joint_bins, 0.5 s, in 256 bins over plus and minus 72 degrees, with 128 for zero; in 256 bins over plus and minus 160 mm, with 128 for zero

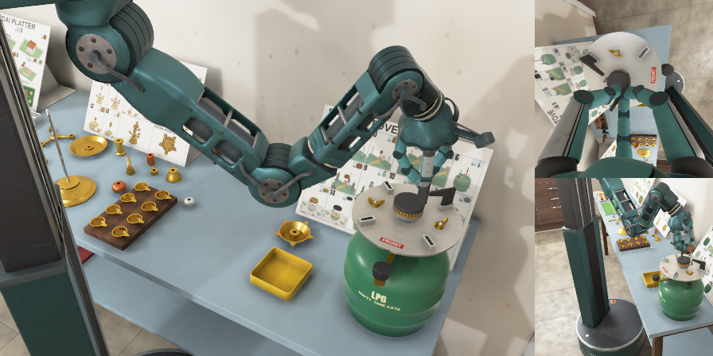R joints 30 43 105 25 -105 164, 547 -203 373, 11 4 -99, -99 -4 -12, 2, tips 0 -13 152, 7 4 151, -7 4 151. Torso joints 743. Base. Camera 36 -788 928, 28 74 -61, 94 -35 0

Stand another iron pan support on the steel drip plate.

135 129 114 124 137 129 0 128 128 128 128 128 128 127 128 129 128 128 128 128
